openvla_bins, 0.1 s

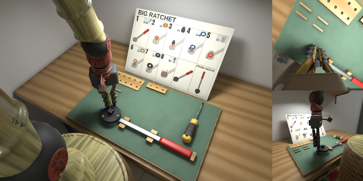R -100 47 751, 6 66 74, 99 -13 4, 7. Camera 654, -6 -66 -75

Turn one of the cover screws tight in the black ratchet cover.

129 128 128 130 157 161 0
